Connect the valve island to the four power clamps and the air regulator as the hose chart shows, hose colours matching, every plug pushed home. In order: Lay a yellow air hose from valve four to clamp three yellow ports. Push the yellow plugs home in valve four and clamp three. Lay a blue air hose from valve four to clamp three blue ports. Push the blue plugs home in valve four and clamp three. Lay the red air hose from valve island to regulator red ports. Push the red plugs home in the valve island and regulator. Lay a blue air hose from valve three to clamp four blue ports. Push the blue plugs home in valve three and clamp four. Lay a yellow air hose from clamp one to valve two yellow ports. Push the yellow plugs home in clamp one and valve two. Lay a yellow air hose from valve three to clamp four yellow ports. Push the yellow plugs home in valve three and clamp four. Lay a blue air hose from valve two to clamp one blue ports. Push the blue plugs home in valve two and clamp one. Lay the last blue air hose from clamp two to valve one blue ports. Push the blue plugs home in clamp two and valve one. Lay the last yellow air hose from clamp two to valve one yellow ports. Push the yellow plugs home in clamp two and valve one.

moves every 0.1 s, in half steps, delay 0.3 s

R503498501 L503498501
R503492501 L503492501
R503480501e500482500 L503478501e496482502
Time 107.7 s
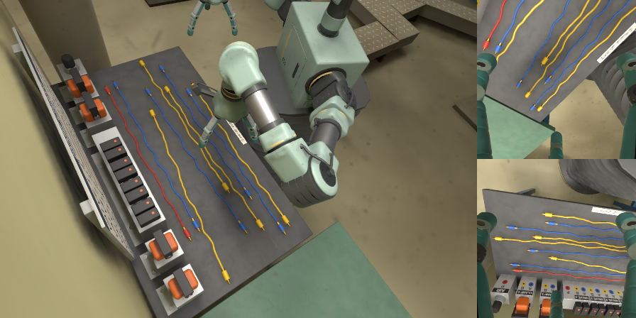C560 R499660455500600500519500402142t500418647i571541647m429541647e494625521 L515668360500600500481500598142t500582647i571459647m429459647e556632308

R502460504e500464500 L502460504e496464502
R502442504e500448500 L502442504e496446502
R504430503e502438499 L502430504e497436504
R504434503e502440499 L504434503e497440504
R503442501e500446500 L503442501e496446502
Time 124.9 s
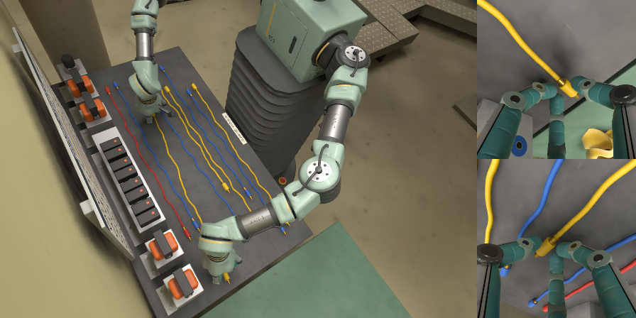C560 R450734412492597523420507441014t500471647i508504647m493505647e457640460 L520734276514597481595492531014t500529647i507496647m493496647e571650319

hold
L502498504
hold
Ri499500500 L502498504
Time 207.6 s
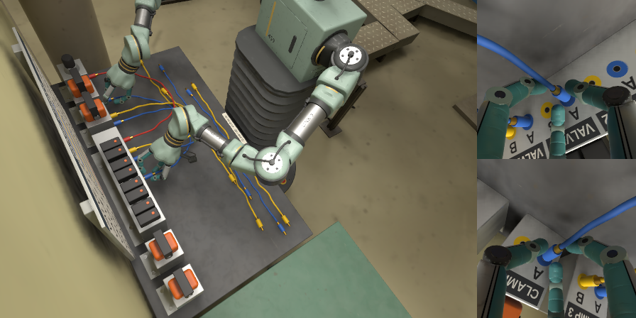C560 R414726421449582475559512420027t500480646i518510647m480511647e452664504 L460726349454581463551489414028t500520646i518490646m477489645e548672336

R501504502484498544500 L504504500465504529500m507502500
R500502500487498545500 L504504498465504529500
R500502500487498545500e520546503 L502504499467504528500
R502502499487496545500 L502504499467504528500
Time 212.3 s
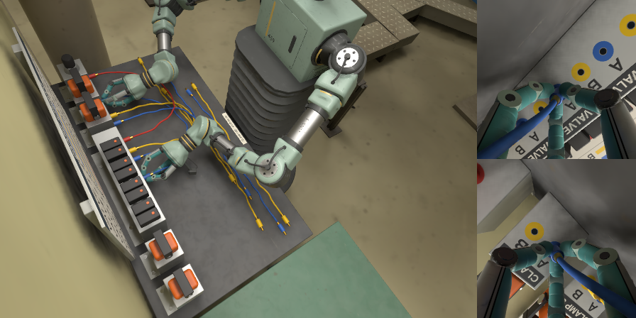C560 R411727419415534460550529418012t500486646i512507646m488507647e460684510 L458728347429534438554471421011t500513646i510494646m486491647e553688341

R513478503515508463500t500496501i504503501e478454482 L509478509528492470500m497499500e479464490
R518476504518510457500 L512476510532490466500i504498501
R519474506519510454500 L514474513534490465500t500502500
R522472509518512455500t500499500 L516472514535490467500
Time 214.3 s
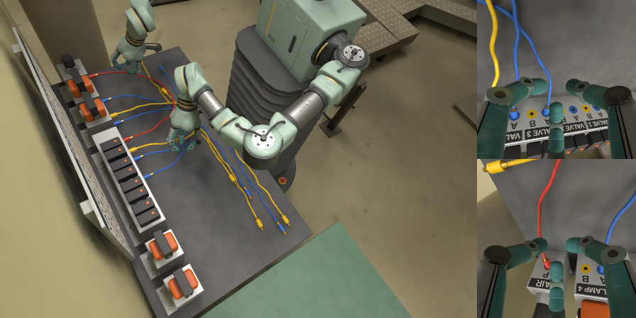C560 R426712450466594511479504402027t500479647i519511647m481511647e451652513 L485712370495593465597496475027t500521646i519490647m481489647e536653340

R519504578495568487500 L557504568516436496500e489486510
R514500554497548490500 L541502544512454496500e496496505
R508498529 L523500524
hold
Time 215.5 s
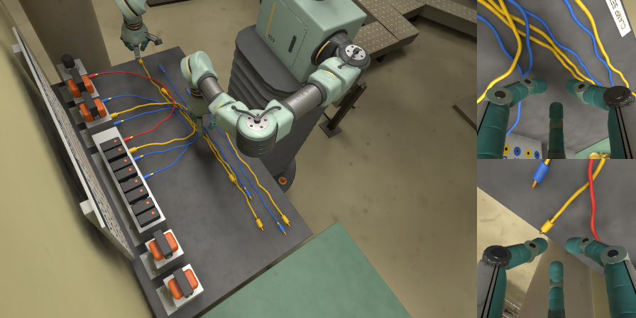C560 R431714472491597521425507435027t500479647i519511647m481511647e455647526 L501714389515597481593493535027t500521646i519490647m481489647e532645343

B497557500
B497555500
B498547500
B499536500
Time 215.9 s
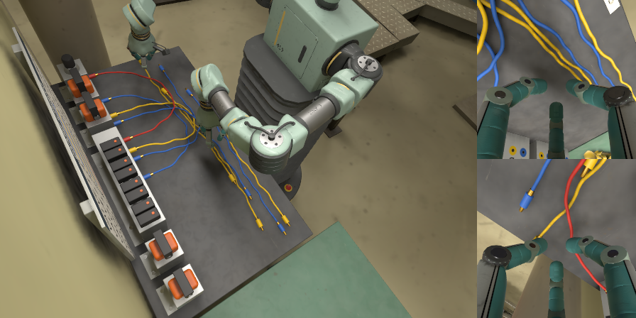C560 R441713458491597521425507435027t500479647i519511647m481511647e464646512 L511714376514597481593493535027t500521646i519490647m481489647e543646328

B499521500
hold
hold
hold
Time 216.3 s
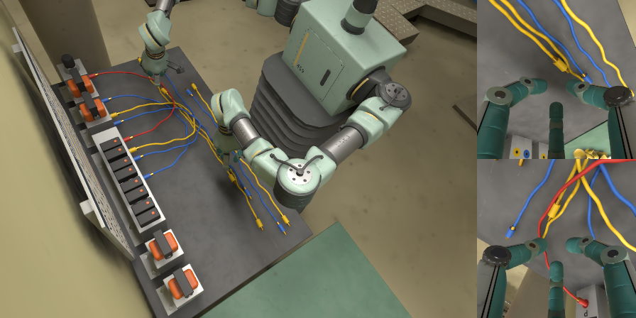C560 R455713439490597522425507435027t500479647i519511647m481511647e477647495 L524713357514597482593493535027t500521646i519490647m481489647e554645312

hold
hold
hold
hold
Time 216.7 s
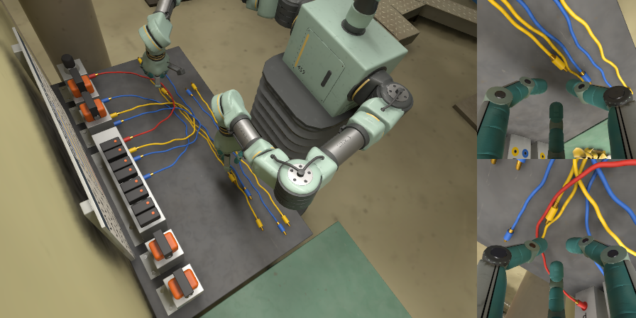C560 R454714440491597521425507435027t500479647i519511647m481511647e477647495 L523713358514597481593493535027t500521646i519490647m481489647e554645312

hold
hold
hold
hold
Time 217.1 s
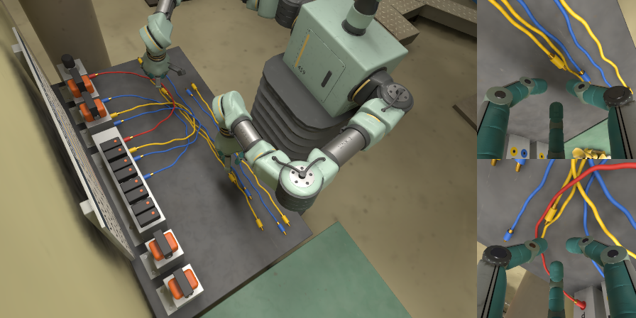C560 R454713439490597522425507434027t500479647i519511647m481511647e477647495 L524713357514597482593493535027t500521646i519490647m481489647e555645311

hold
hold
R486506525 L504508498
R468518552 L504518498
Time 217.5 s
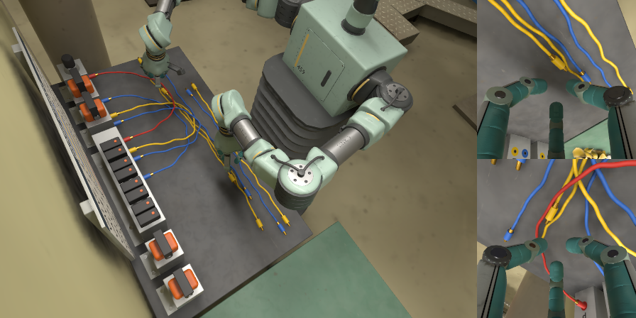C560 R454714440491597521425507435027t500479647i519511647m481511647e477647495 L524713358514597481593493535027t500521646i519490647m481489647e555645311

R450528579 L504528498
R442532590 L504532495
R441532595 L504534495
R439534596 L505536493
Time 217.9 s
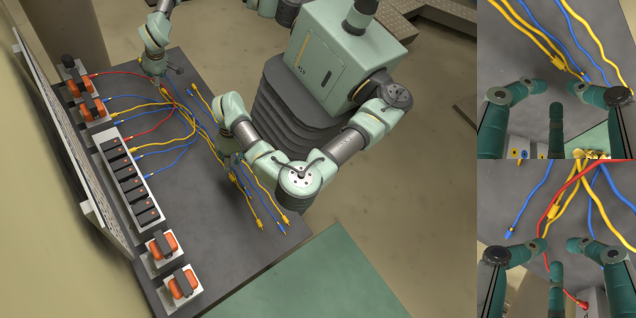C560 R452715443491597522425507435027t500479647i519511647m481511647e478648497 L524715357514597481593493535027t500521646i519490647m481489647e555646311

R439532596 L505536493
R439532596 L505536493
R442530593 L504534495e507542501
R448528583 L504530495e507538501
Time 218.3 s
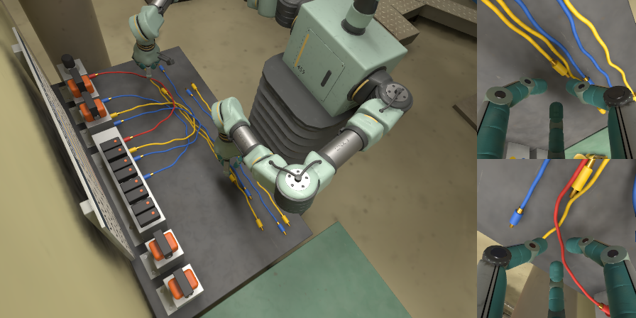C560 R442721458491597521425507435027t500479647i519511647m481511647e482651506 L524721357514597481593493535027t500521646i519490647m481489647e555651311

R466518556
R483508529
L504502498
hold
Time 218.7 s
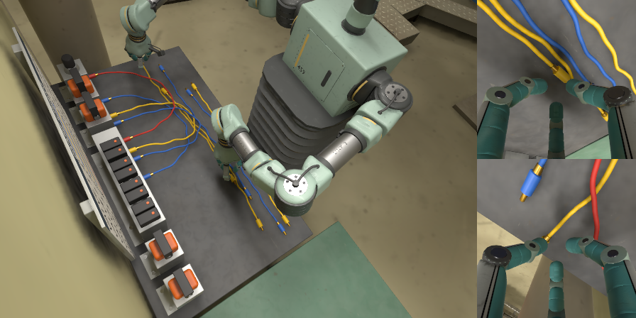C560 R432726473491597521425508435027t500479647i519511647m481511647e485653510 L524727356514597481593493535027t500521646i519490647m481489647e557657311

R503496501501500502500
hold
hold
Lt500507501i493504501m506504501
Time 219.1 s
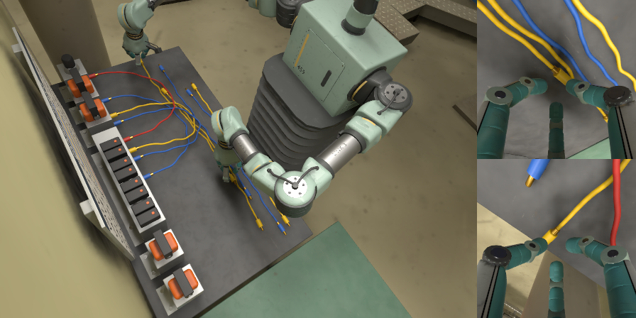C560 R429728477491597521425507435027t500479647i519511647m481511647e486654511 L524728356514597481593493535027t500521646i519490647m481489647e557658311

hold
Lm506504501
Lt500502500i492504499m508505499
Lm507504499
hold
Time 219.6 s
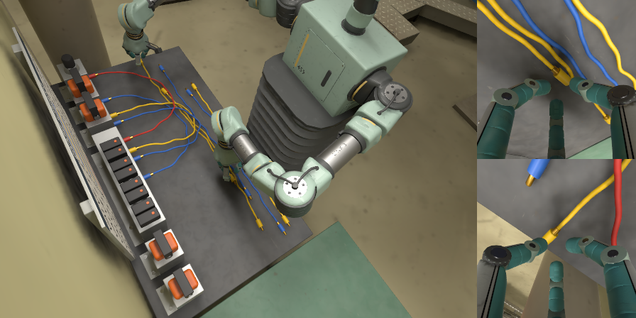C560 R429728477490597522425507435027t500479647i519511647m481511647e486654511 L524728356514597481593493535024t500527647i514492648m486492648e557658311

hold
hold
hold
Rt500493500i493496501m506496501
hold
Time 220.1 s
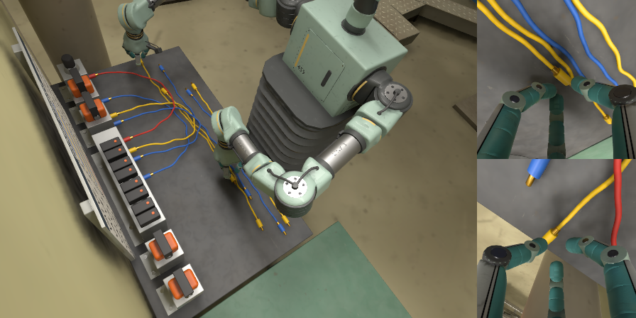C560 R429728477490597522425507435027t500479647i519511647m481511647e486654511 L524728356514597481593493535014t500528647i507496647m493496647e557658311

Rm506496501
Ri492496499m508496499
Rm507496499
hold
hold
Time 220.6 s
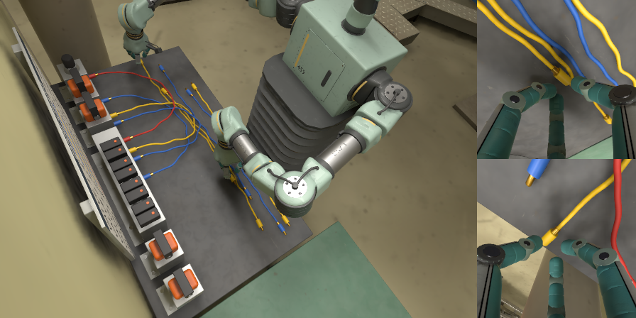C560 R429728477490597522425507435022t500472647i512507648m487507648e486654511 L524728356514597481593493535014t500528647i507496647m493496647e557658311

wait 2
L504514500500498500500
L504530498500496500500
L503538496500494500500
L496532493
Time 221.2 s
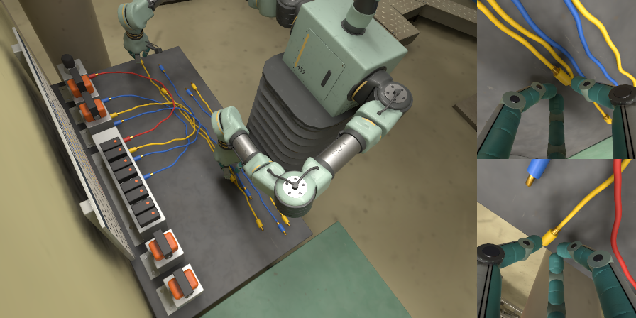C560 R429728477490597522425507435014t500472647i507505647m492504647e486654511 L524728356514597481593493535014t500528647i507496647m493496647e557659311

L487520488
L481508485501498502500
L476502483
L475498481
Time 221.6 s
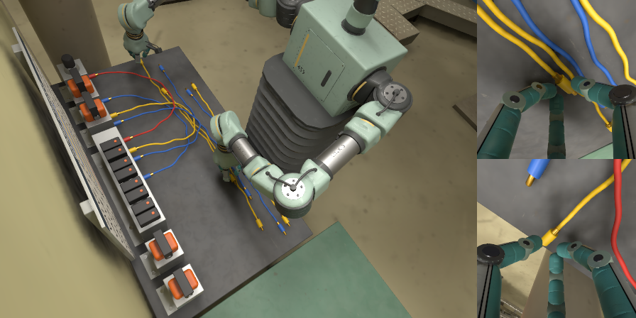C560 R429728477490597522425507435014t500472647i507505647m492504647e486654511 L524733355515597482592493537014t500528647i507496647m493496647e558662311

L477492485t500499499
L482482491t500498499
L493466499t500497498
L502454508t500499500e490474503
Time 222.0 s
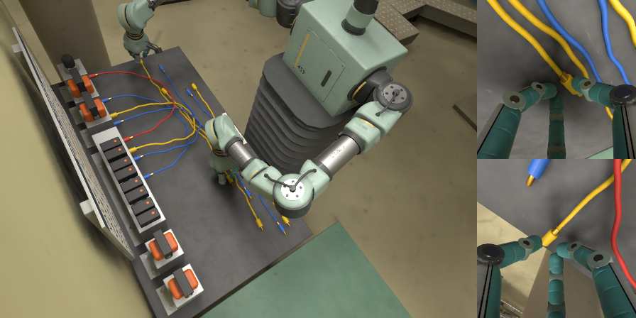C560 R429728477490597522425507435014t500472647i507505647m492504647e486654511 L520735353515597482592493538015t500529647i507496647m493496647e558663312

L507462510t500501501
L507476505
hold
hold
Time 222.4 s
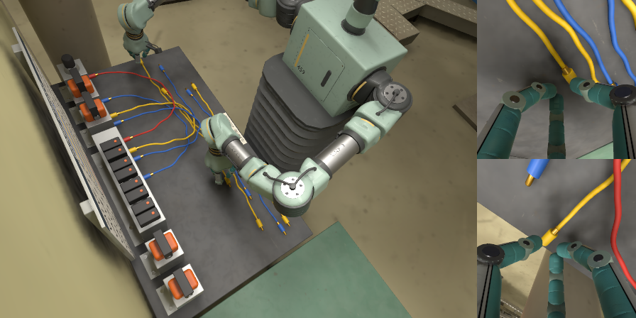C560 R429728477490597522425507435014t500472647i507505647m492504647e486654511 L518731352515597482592493538013t500526645i507496647m493496647e557660312

hold
R502504499 L507504505500510500500
R502512499 L512512510500520500500
R504522500 L514524513500522500500
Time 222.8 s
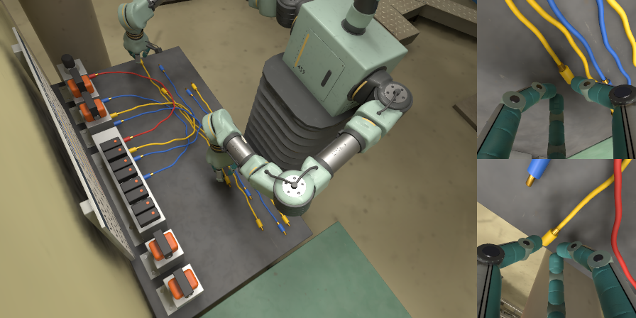C560 R429728477490597522425507435014t500472647i507505647m492504647e486654511 L518728353515597482592493538014t500528647i507496647m493496647e556659312

R504528500 L512530510500518500500
R504528500 L510530506
R504524500 L508524503
R504516500 L505518502
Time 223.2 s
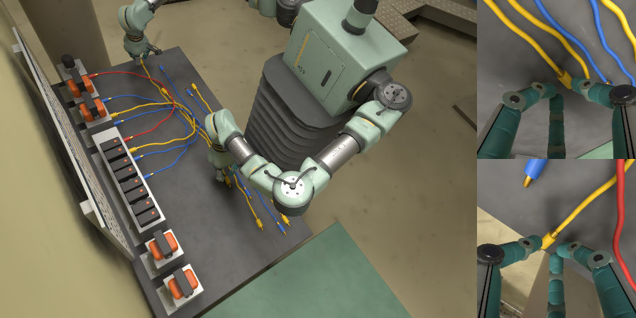C560 R429731477490597522425507435014t500472647i507505647m492504647e486655511 L520731354513597481596493529014t500528647i507496647m493496647e557662312

R507512501 L504514500
R505506502 L504508500
hold
hold
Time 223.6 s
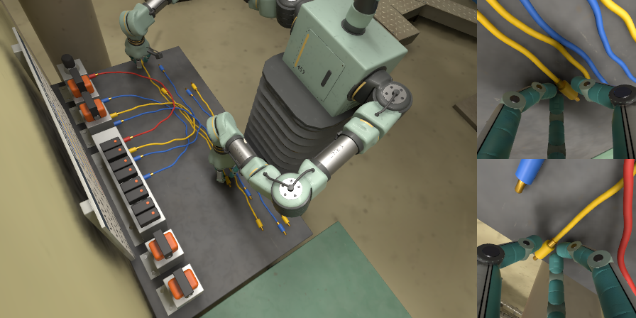C560 R430735477490597522425507435014t500472647i507505647m492504647e486657510 L520735355513597481596493527014t500528647i507496647m493496647e557665313

Ri499499500
Li499501500
Li499501499
Ri499499499 Lt500497502i501500500
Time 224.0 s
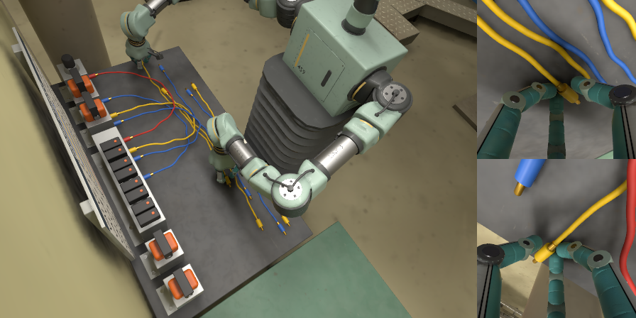C560 R430736477490597522425507435014t500472647i507504647m492504647e486657510 L520736355512597481596493527014t500528647i507496647m493496647e557665313

Li500500499
Ri500500499 Lt500497502
Lt500496501i499500500
Lt500496501
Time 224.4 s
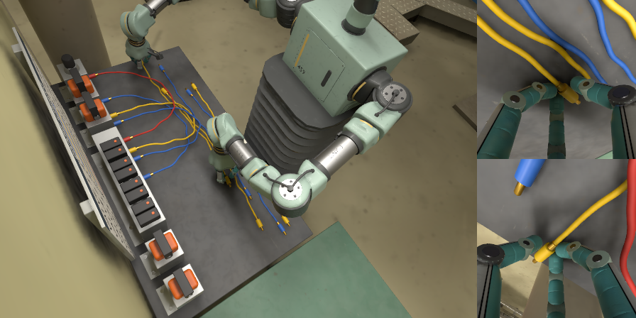C560 R430736477490597522425507435013t500472647i507504647m492504647e486657510 L520736355512597481596493527013t500527648i507496647m493496647e557665313

Ri500500501 Lt500495500
Lt500496501
Lt500495500
Ri499501500 Lt500494500m501501499
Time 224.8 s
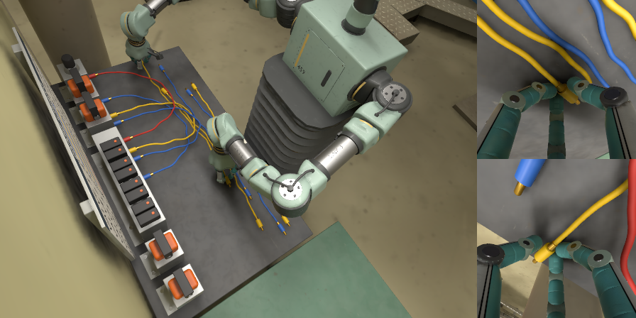C560 R430736477490597522425507435014t500472647i507504646m492504647e486657510 L521736355513597481596493527011t500523650i507496647m493496647e557665313

Lt500491498i499502499m501502498
Ri499501499 Lt500489496
L502500499498500501500t500487495i498503498m501503498
Lt500487495i498505498m502505498
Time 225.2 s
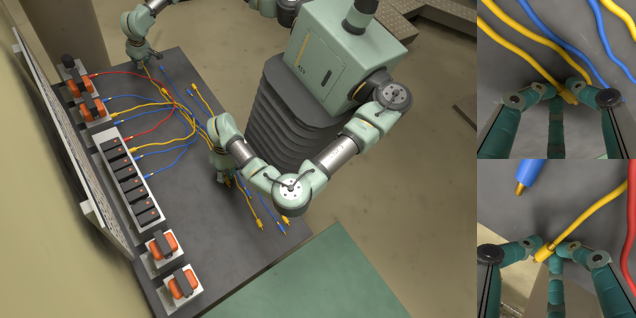C560 R430736477490597522425507435014t500472647i507504647m492504647e486657510 L521736355513597481596493527009t500520651i507495647m493495647e557665313

Ri500499500 Lt500487495i498507498m502507499
Rt500503501
hold
Rt500503501
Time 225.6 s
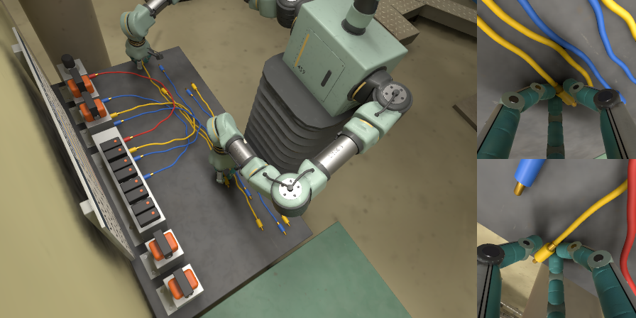C560 R430736477490597522425507435014t500472647i507504646m492504647e486657510 L521736355513597480596493527009t500518650i507494647m492494647e557665313

Rt500503501 Li499503499m501506498
Rt500504501 Li499504498
Li499506498
Rt500504501 Li498507497
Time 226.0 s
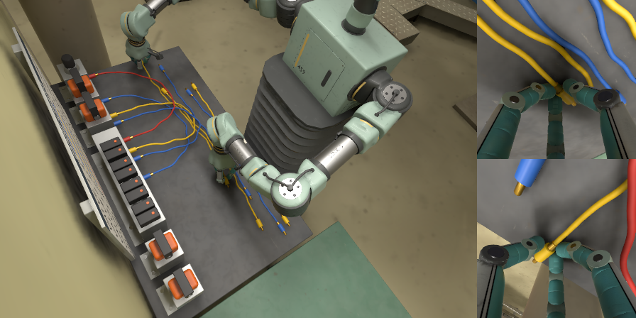C560 R430736477490597522425507435012t500475648i507504647m492504647e486657510 L520736355512597480596493527008t500518650i507494647m493494647e557665313

Rt500504501m501500499 Li497508497
Rt500505501i499500500m502500499 Li498508498m501505499
Rt500506500
Rt500509497m502499498
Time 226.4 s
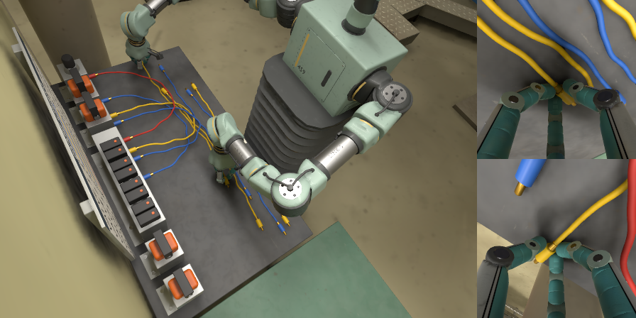C560 R430736477490597522425507435010t500478650i507504647m492504647e486657510 L521736355512597480596493527008t500518650i507494647m493494647e557665313

Rt500513495i498499499m502497498
Rt500513495i498498498m502496498
hold
hold
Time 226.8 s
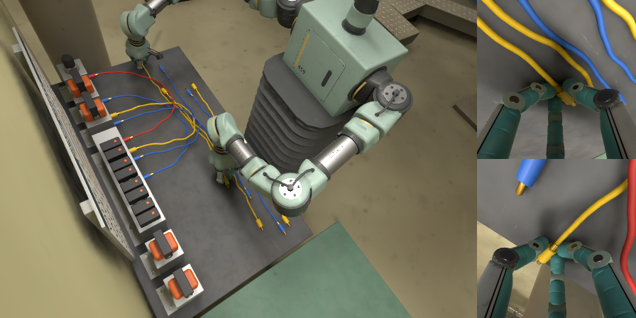C560 R430736477490597522425507435009t500481650i507506647m493506647e486657510 L520736355512597480596493527008t500518650i507494647m493493648e557665313

R504496498i500496499
R504494498t500512495i500494499 L502496499
R504488498502500504500i499493499 L503488501497500499500
R504478498505500506500t500513494 L504480500492500497500
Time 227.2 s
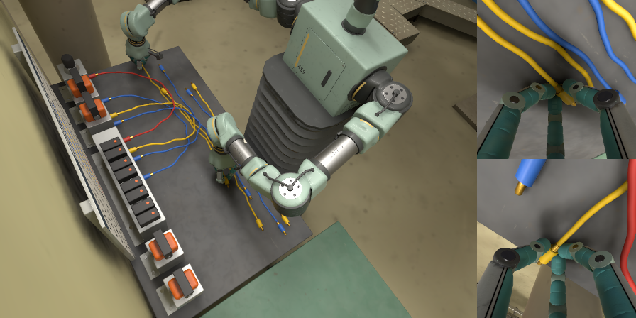C560 R430736477490597522425507435009t500483650i507507647m493507647e486657510 L520736355512597480596493527008t500518650i507494647m493493648e557665313

R513462498514498513500i499493499 L509462504482500496500
R525446496521494519500i498492498 L517448507474500493500
R547432496523486522500 L537434510470500493500e451418541
R570424496523480522500 L560426512470500493500e458406537
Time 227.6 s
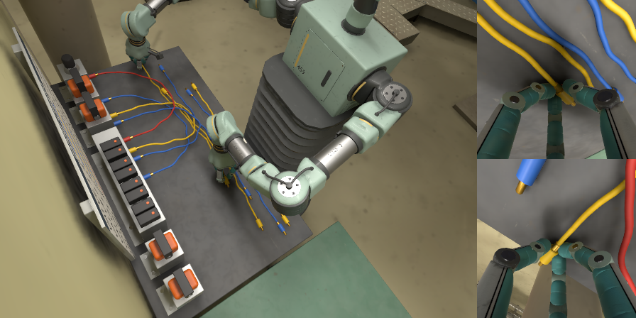C560 R430734477488597523425507435009t500484649i508507648m493508647e486657510 L521734355513597477596493527009t500518650i508494647m493493648e556664314

R595422497516472519500 L585422513475500495500e473404523
R607422495512466514500 L598422511482500496500
R602428484506462508500 L587430498489504496500
R581440465505460504500 L562442484494512496500
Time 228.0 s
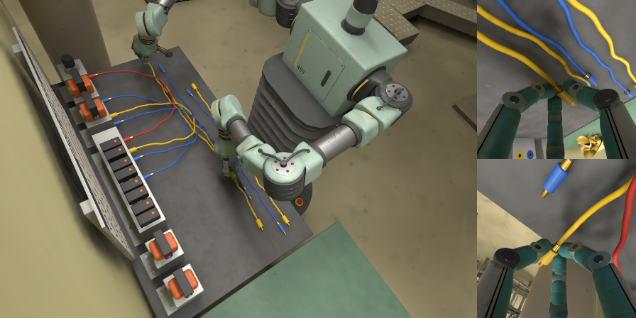C560 R437724477475591533429506429009t500484649i508507648m493508647e488653514 L527724356517591462596494528009t500517650i508494647m493493648e549651319

R543460435503458501500 L515460459497524499500e528478463
R509478408502458499500 L475478437500534500500
R486490388502456499500 L445490418501542502500
R479494379502458499500 L437496411501546502500
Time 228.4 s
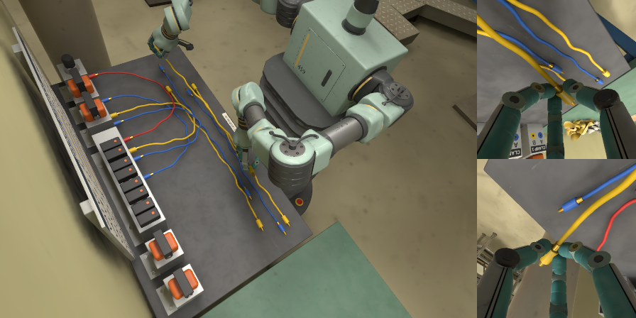C560 R452713473463588530446505416009t500484649i508507648m493508647e493649522 L539713356516588456597495524009t500517650i508494647m493493648e548637319

R487498372502460499500 L441498411501546502500
R501498369500462500500 L455500415501544502500e566566440
R514500365499464498500 L465502419501540502500
R524502362499466498500 L474504419504536503500
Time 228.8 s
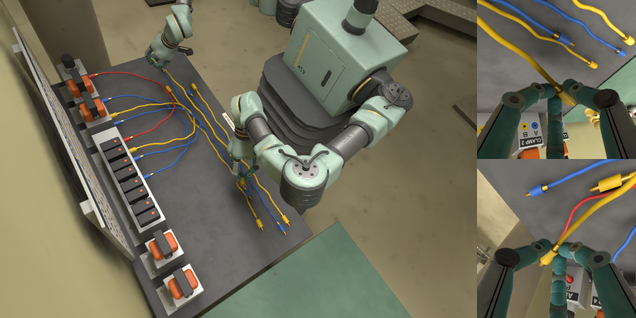C560 R449711453457588520470507405009t500484649i508507648m493508647e485651510 L529711341503589454600495498009t500517650i508494647m493493648e558641308

R529504362500468496500 L477504420504536503500
R530504361500468496500 L479504419504536503500
R532504360500470496500 L480504421503536501500
R533504362500470496500 L482504421503534501500
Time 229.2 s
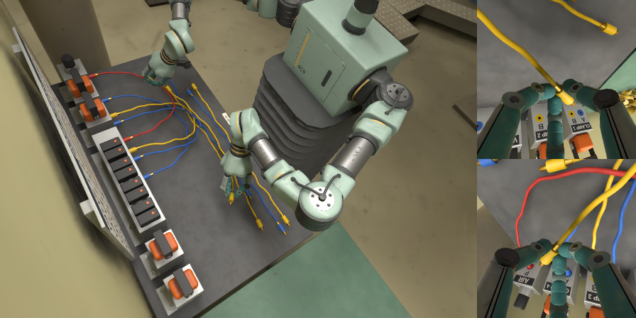C560 R451712433455588512487507401009t500484649i508507648m493508647e479653498 L524712330494590456598496479009t500517650i508494647m493493648e567649301

R537506362500470496500 L486506424504534500500e570564478
R541508365502470495500 L490508427504534500500
R546510366501470493500 L496512430506532499500
R549512367503472492500 L500512433507532496500
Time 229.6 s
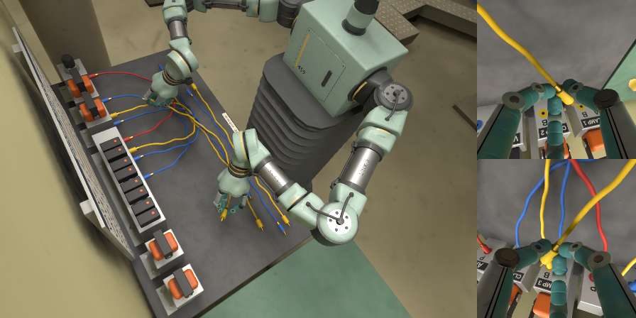C560 R456713410456590505505508400009t500484649i508507648m493508647e474655479 L519713317486591460591497460008t500517650i508494647m493493648e579659294

R552514368502472490500 L502512434507532496500
R553514370504472489500 L501514436507532496500
R553514370504472489500 L500514435507532496500
R553514370504472489500 L501514436507532496500
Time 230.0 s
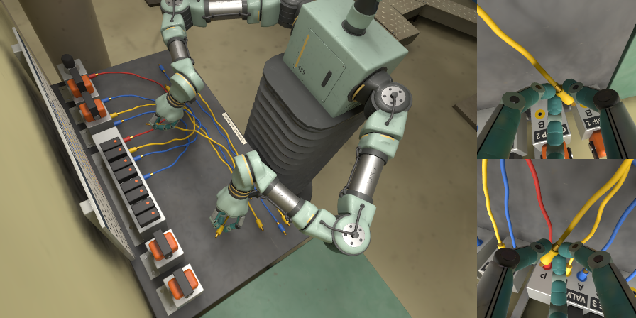C560 R464716385460592499523509403009t500484649i508507648m493508647e474658454 L518716304480593468581498442008t500517650i508494647m493493648e592668291

R551514371502472490500 L501514436507532496500
R547516375503472492500 L500514439508530494500
R534518391503472492500 L492516445508532494500
R518522412504472491500 L486520451508532494500
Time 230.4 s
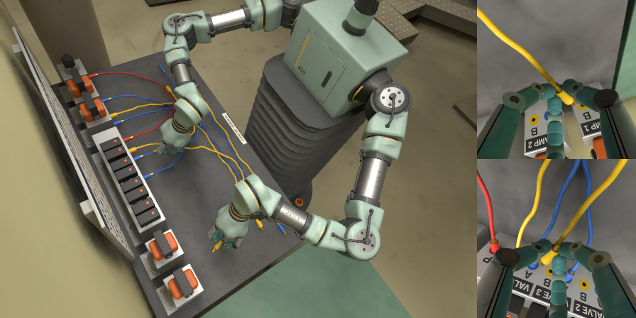C560 R472719363467594495539509408009t500484649i508507648m494508647e479661435 L518719293477595476570499428008t500517650i508494647m493493648e599671289

R498522438504472491500 L476524463506532495500
R483522462504474491500 L473522473505528493500
R482516482 L478514487503520496500
hold
